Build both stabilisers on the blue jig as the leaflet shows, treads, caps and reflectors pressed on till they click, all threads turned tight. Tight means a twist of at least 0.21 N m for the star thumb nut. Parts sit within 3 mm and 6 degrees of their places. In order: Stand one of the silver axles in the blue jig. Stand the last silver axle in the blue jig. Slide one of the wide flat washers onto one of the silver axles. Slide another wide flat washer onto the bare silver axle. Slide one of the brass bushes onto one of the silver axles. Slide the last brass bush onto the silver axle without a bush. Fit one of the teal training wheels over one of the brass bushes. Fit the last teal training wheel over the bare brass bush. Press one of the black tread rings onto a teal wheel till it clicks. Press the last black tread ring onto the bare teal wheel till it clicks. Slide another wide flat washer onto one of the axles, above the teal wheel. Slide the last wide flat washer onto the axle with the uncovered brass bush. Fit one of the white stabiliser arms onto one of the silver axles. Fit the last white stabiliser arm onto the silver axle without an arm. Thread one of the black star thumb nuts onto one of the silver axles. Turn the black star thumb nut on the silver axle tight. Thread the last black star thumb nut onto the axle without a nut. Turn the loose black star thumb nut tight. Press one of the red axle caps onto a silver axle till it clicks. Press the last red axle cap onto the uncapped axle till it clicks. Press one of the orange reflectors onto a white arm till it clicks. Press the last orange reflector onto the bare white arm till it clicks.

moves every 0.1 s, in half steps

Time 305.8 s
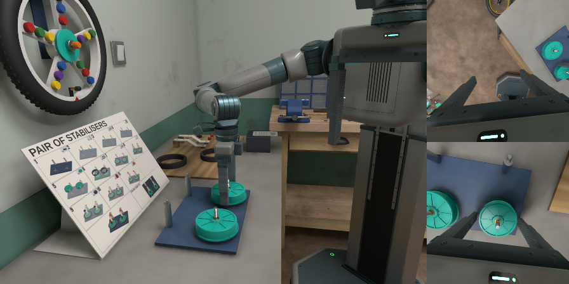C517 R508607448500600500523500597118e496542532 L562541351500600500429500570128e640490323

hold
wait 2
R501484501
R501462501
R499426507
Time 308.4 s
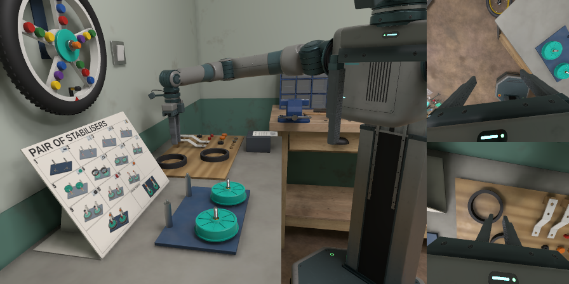C517 R458592542501600500523500597028e520521601 L561541351500600500429500570128e640490323

R493538520e500502500
R499524507e497502497
Re497502497
hold
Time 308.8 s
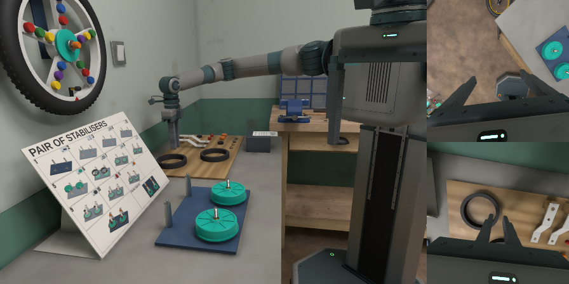C517 R456599545500600500523500597028e520521602 L561541351500600500429500570128e640490323

hold
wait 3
R503496497
hold
hold
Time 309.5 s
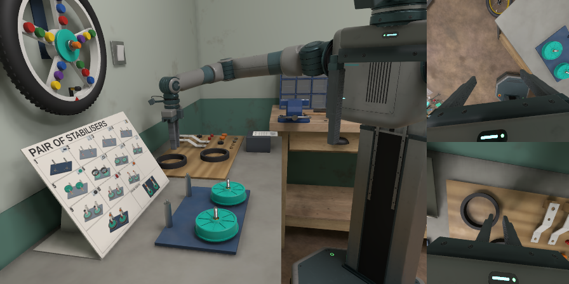C517 R456599545500600500523500597028e520521602 L561541351500600500429500570128e640490323

hold
R503518500
R503536500
R503546500
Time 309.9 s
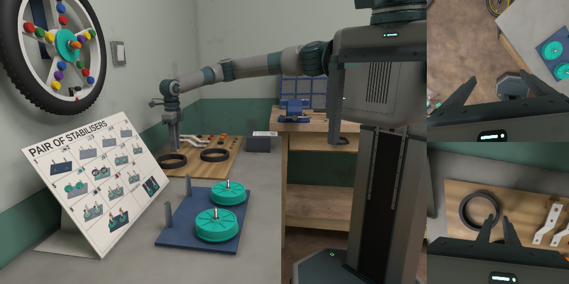C517 R456602545500600500523500597028e520522601 L561541351500600500429500570128e640490323

R501542499
R501526499
R503512500
hold
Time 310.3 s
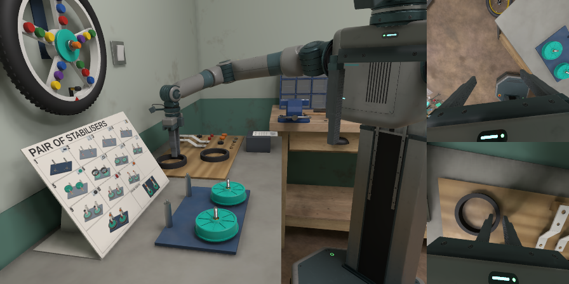C517 R456608545500600500523500597028e519524600 L561541351500600500429500570128e640490323

hold
hold
R501498499500500500472
hold
hold
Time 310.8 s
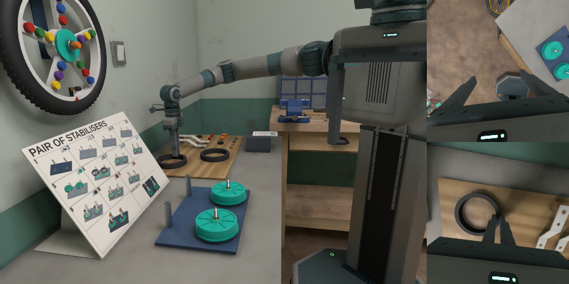C517 R456608545500600500523500597012e519524600 L561541351500600500429500570128e640490323

hold
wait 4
R503472500
R504442498
R507400490
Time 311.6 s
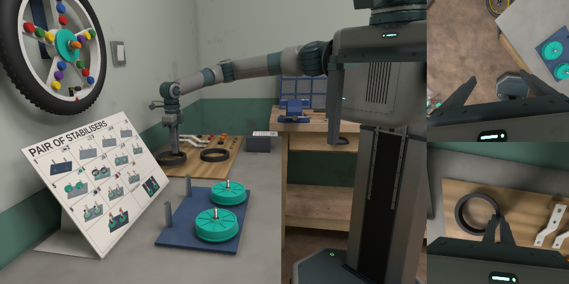C517 R457602545500600500523500597012e519523601 L561541351500600500429500570128e640490323

R513376471
R526382432
R541408395
R553444364
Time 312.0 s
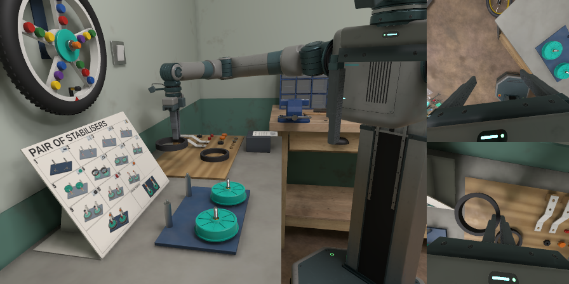C517 R461584533500600500523500597012e517519599 L562541351500600500429500570128e640490323

R556470351
R559484346e440514411
R559490346e441514404
R560490344e441512393
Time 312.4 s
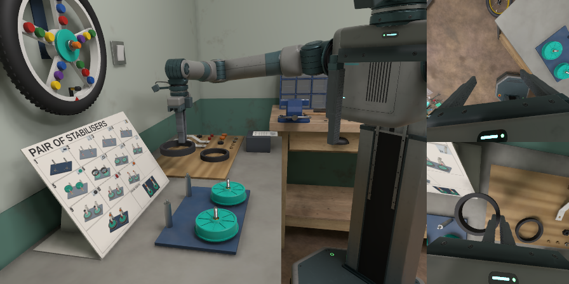C517 R470582506500600501523499597012e507522585 L561541351500600500429500570128e640489323

R560492344
R560492344
R560492344
R560490344
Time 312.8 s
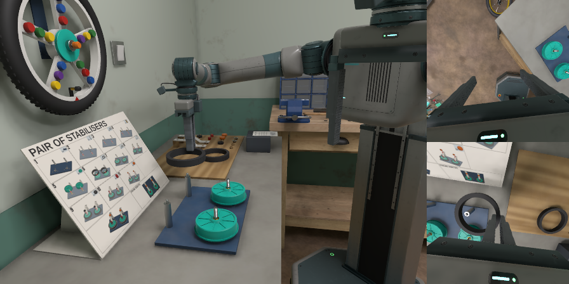C517 R480581479500600501523499597012e498524564 L561541351500600500429500570128e640490323

R560490344e466510359
R559490346e473502354
R559492346
R559492346
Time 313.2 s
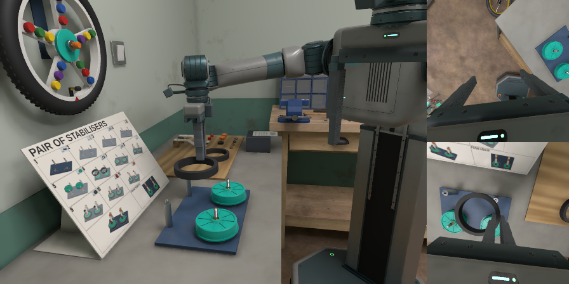C517 R490580452500600501523499597012e493525539 L562541351500600500429500570128e640490323

R560494347
R559502351
R555514361
R544530392
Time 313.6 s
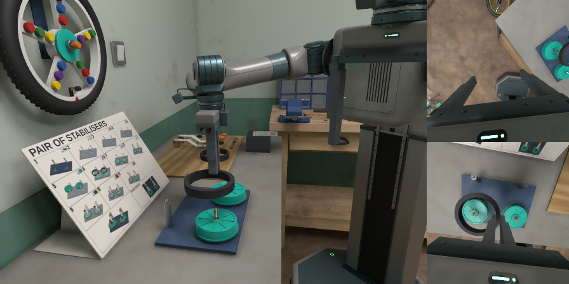C517 R500581427500600501523499597012e494526513 L562541350500600500429500570128e640490323

R529544426
R514548464
R505546488e507522490
R500540500
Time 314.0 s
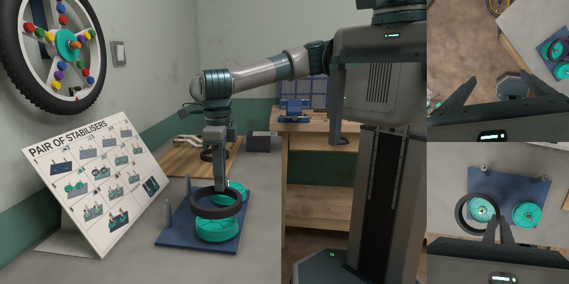C517 R502589420500600501523499597012e496531504 L562541351500600500429500570128e640490323

R500538503
R500538503
R501532501
R500522503
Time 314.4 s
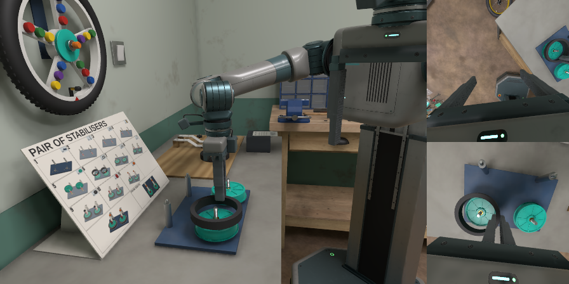C517 R502595420500600501523499597012e497534504 L562541350500600500429500570128e641490323

hold
R502502504
hold
hold
hold
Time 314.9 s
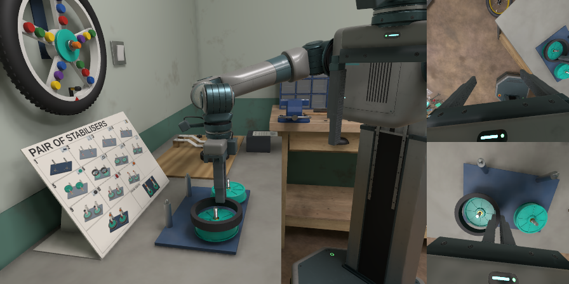C517 R502596420500600501523499597012e497535505 L562541350500600500429500570128e641490323

hold
hold
R499498504
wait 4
R500502503
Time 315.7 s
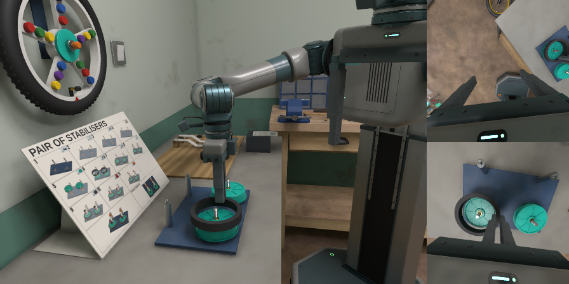C517 R502596420500600501523499597012e497535505 L562541351500600500429500570128e641490323

R500506503
R500510503
R500512503
R500512503
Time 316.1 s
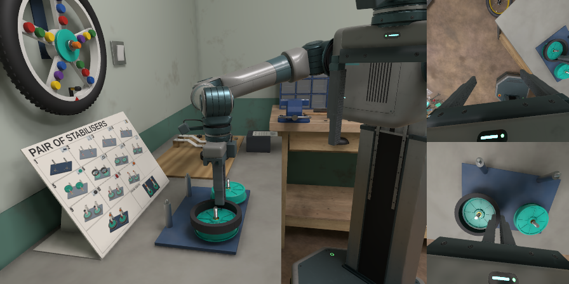C517 R502598420500600501523499597012e497536505 L562541351500600500429500570128e641490323

R500512503
R500510503
R502510504
R503510503
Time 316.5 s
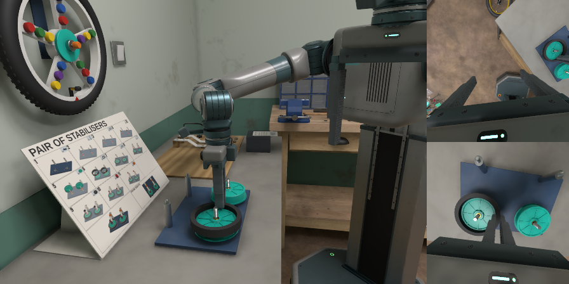C517 R502601420500600501523499597012e498537505 L562541351500600500429500570128e641490323

R503510503
R501508501
hold
hold
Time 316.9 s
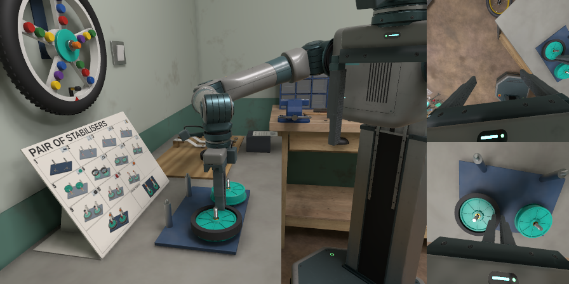C517 R502602420500600501523499597012e498538505 L562541351500600500429500570128e641490323

hold
R500498503499500501511
hold
hold
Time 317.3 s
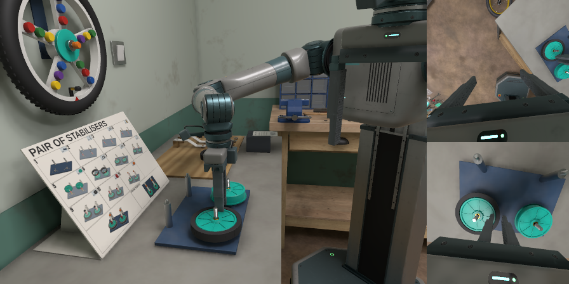C517 R502602420500600500523500597023e498538505 L562541351500600500429500570128e641490323

hold
R500494503
R500474503
R501452499
R496432480
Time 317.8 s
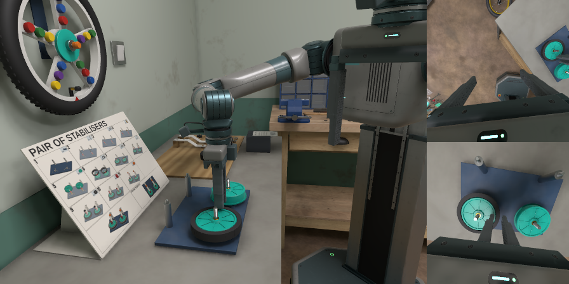C517 R502599420499600500523500597023e497536505 L562541351500600500429500570128e641490323

R491430457500500500540
R485454433500500500540
R483490423500500500540e521478420
R489530441500500500540
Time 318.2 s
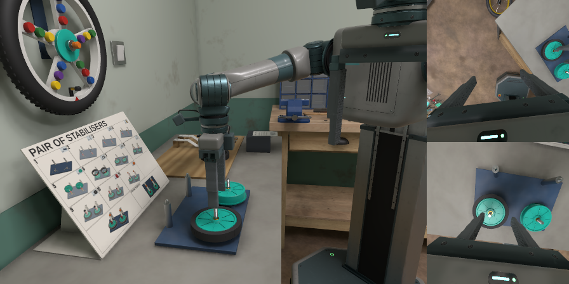C517 R499591411500600500523500597080e499531495 L562541351500600500429500570128e640490323

R493554469500500500533
R497558492
R499548501
R500534503
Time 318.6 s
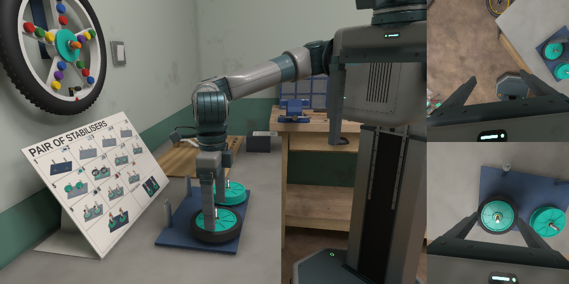C517 R498600406500600501523499597113e501535491 L562541351500600500429500570128e640489323

R501526501
R501524501
R500524503
R500526503
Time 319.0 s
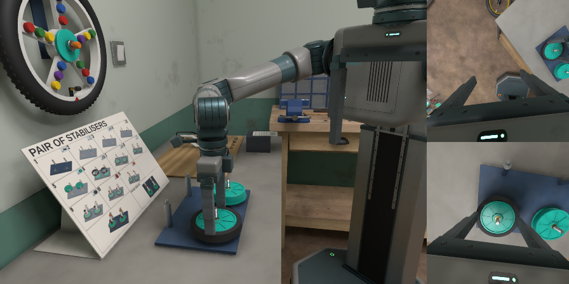C517 R498602406500600500523500597113e502536491 L562541351500600500429500570128e640489323

hold
R500524503
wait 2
R502502504
R500474506
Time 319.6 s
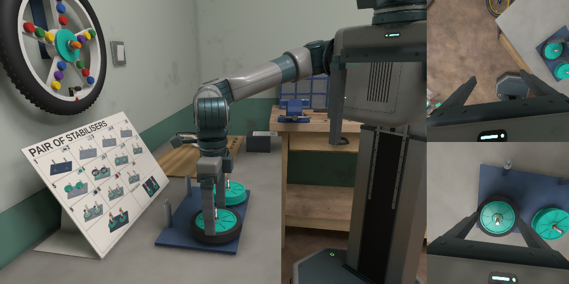C517 R498602406500600500523500597113e502536491 L562541351500600500429500570128e640490323

R502434515
R503396532e479448527
R505404575e468454568
R506436616497500500460
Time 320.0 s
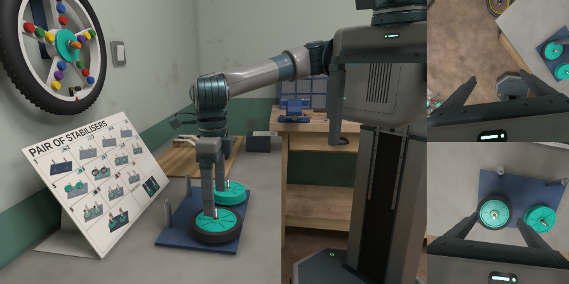C517 R499590411499600500523500597113e499530496 L562541350500600500429500570128e640489323

R503472646500500500460
R502490658501500499460
R504500660501500499460
R505502661501500499460
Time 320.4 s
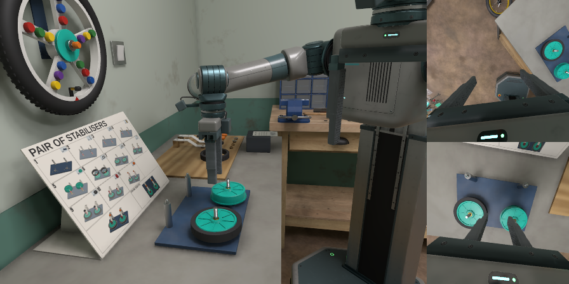C517 R499586436499600499523501597042e494530521 L561541351500600500429500570128e640490323

R508504661501500499487e501498654
R505502661
R505502661
R505504661503500497500
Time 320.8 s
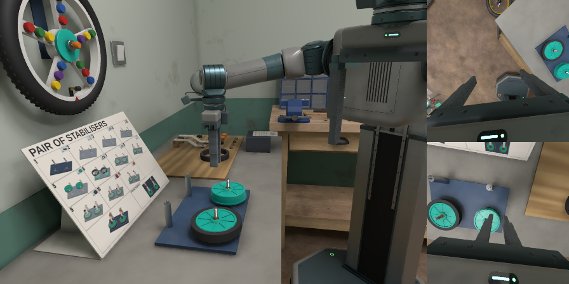C517 R500587463499600499523501597029e495530548 L562541351500600500429500570128e641490323

R507504660
R507502660
R507502660
R507502660
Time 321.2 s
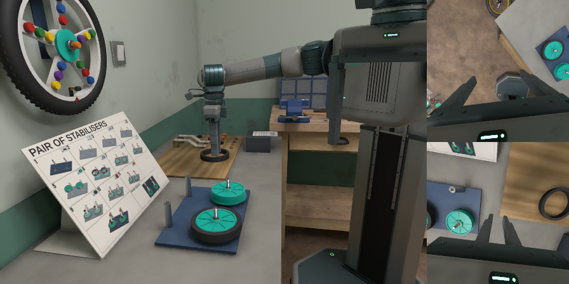C517 R500587490499600499523501597029e503527575 L562541351500600500429500570128e640490323

R506502657
R506502657
R506502657
R505502656
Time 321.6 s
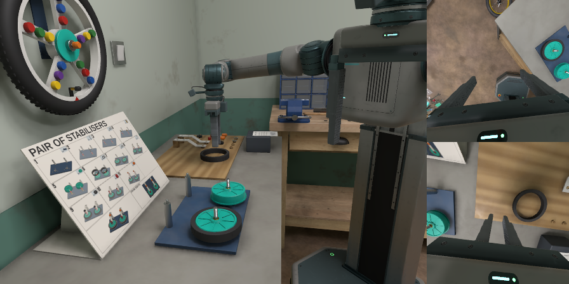C517 R501588517500600499523501597029e519521601 L561541351500600500429500570128e640490323

R506502657
R505504656
R506512651
R506524640
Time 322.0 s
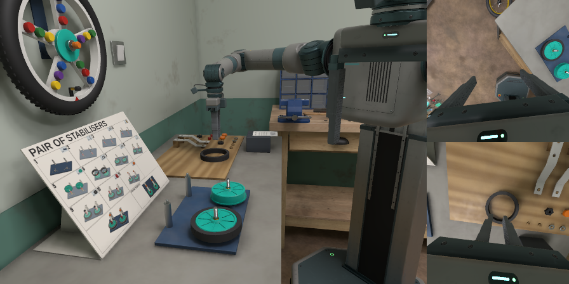C517 R502589544500600499523500597029e540510619 L562541351500600500429500570128e640490323

R505538607
R504548573
R502544537
R501532517
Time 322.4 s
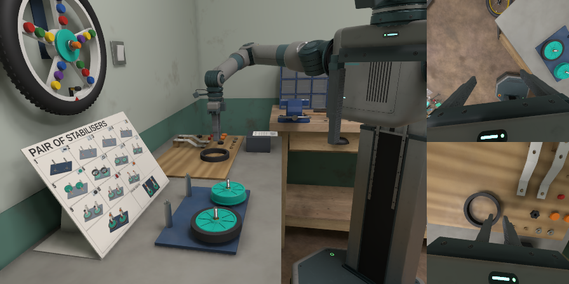C517 R502597559500600500523500597029e550505625 L562541351500600500429500570128e640490323

R502518504
hold
hold
hold
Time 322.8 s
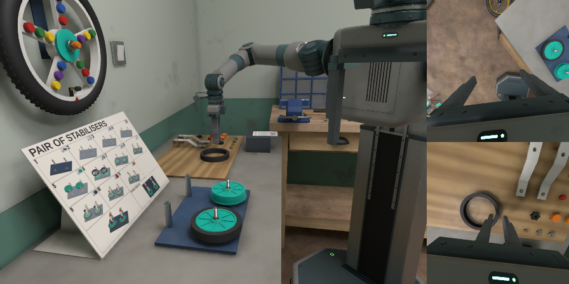C517 R502599559500600500523500597029e550505625 L561541351500600500429500570128e640490323

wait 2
R503498497
hold
R503498497
hold
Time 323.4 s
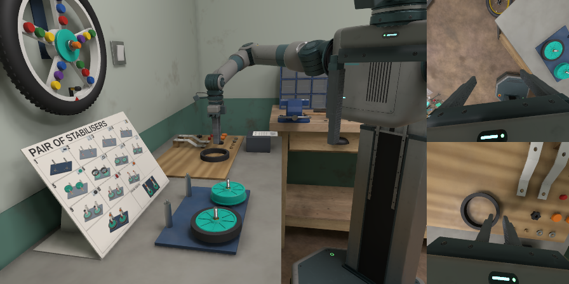C517 R502599559500600500523500597029e549505625 L561541351500600500429500570128e640490323

hold
hold
R503518500
R503536503
R503546503
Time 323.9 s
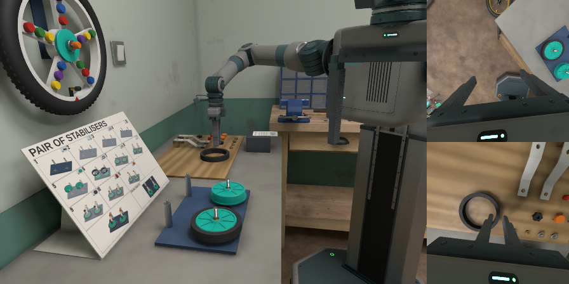C517 R502603559500600500523500597029e549506624 L561541351500600500429500570128e640490323

R503540503
R501526499
hold
hold
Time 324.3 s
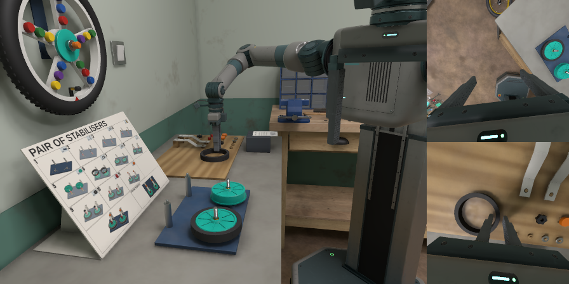C517 R502608559500600500523500597029e547507623 L561541351500600500429500570128e640490323

hold
R501498501500500500472
hold
hold
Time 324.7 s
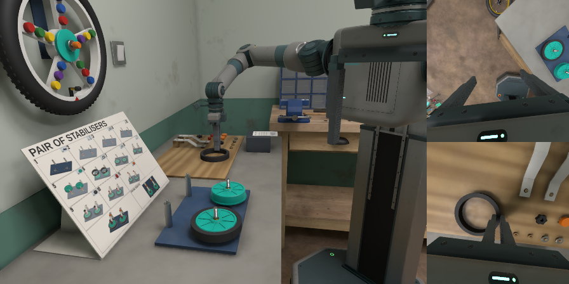C517 R502608559500600500523500597012e547507623 L561541351500600500429500570128e640490323

R503498500
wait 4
R503474500
R501444499e515496511
R502404491
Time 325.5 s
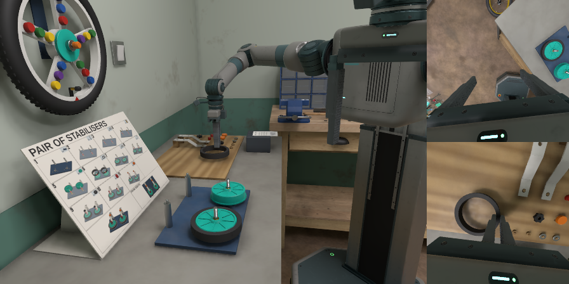C517 R502604559500600500523500597012e548506624 L561541351500600500429500570128e640490323

R505378477
R510384439
R513406399
R514442365
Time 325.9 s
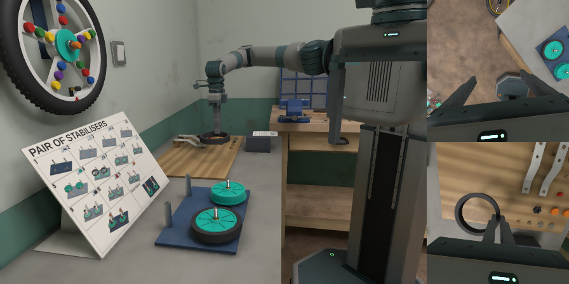C517 R503586551500600500523500597012e546507623 L562541351500600500429500570128e640489323

R516466348
R517482341
R519488339
R519488339e374550365
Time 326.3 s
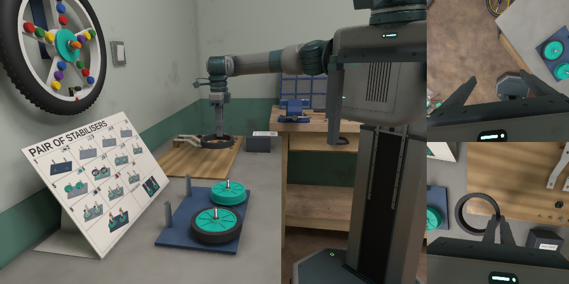C517 R506581521500600501523499597012e524517606 L561541351500600500429500570128e640489323

R519490339e382544350
R519490339e393536341
R519490339e405532333
R519490339
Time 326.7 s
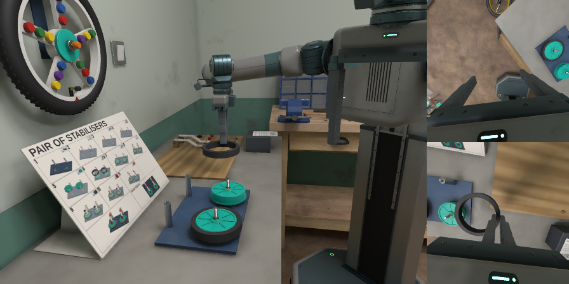C517 R508580496500600501523499597012e505524580 L561541351500600500429500570128e640489323

R519490342
R519500348
R517514362
R513532396
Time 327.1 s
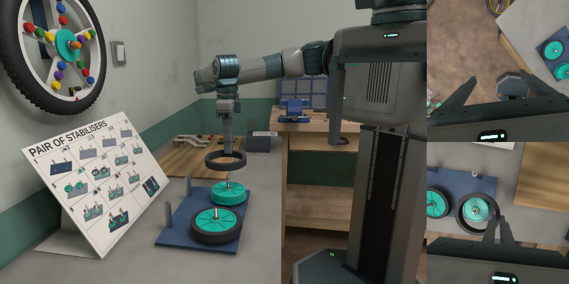C517 R511581467500600501523499597012e495528551 L562541351500600500429500570128e640490323

R510546436
R504548471
R502546491
R500540500
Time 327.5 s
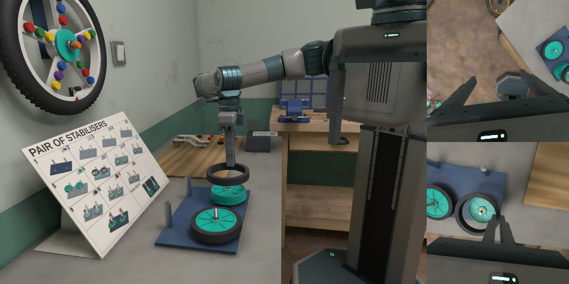C517 R512588461500600500523500597012e495533543 L562541351500600500429500570128e640490323

R501538501
R501534501
R501532501
R501522501
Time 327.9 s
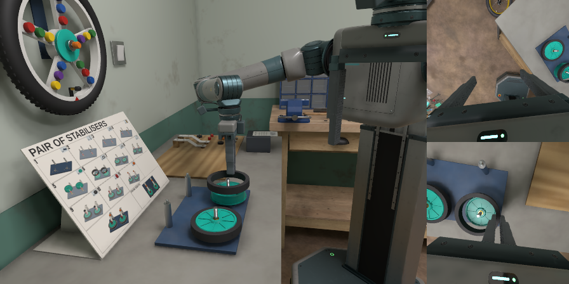C517 R512595461500600500523500597012e496537544 L562541351500600500429500570128e640490323

R500510503499500501500
hold
hold
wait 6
R502500504
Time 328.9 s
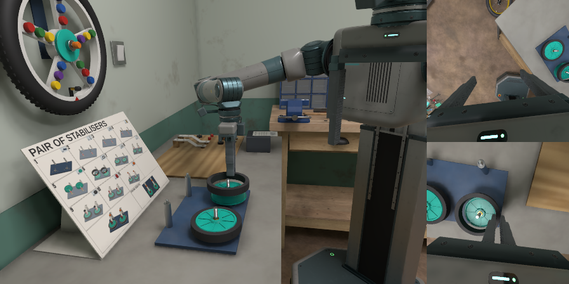C517 R512596461500600500523500597012e496538544 L562541351500600500429500570128e640490323

R502506504
R502510504
R501512501
R501510501
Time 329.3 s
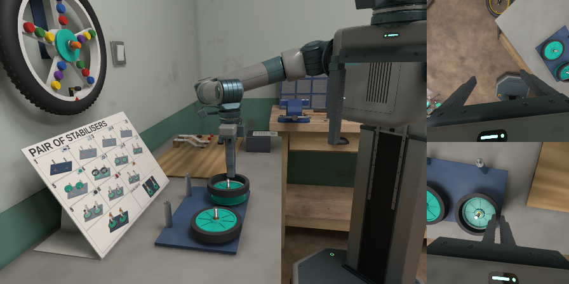C517 R512598462500600500523500597012e496539545 L562541351500600500429500570128e640490323

R500510500
R501510501
R501512501
R501512501
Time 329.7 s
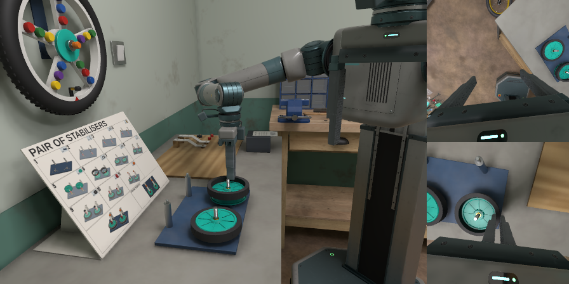C517 R512600462500600500523500597012e497540545 L562541351500600500429500570128e640490323

R501512501
R501510501
hold
hold
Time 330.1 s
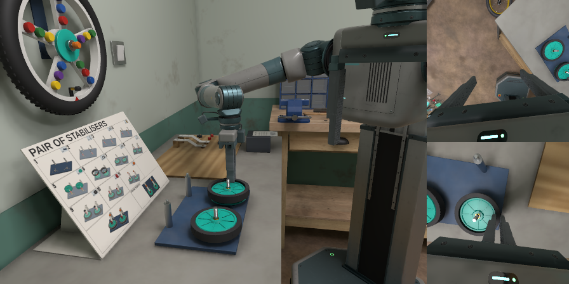C517 R512602462500600500523500597012e497541545 L562541351500600500429500570128e640490323

hold
R501498501500500500510
hold
hold
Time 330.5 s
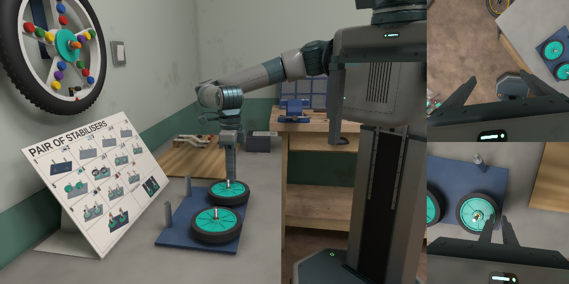C517 R512602462500600500523500597022e497541545 L562541351500600500429500570128e640490323

hold
R501494501e499494499
R501476501e494480497
R500452497
R495434479
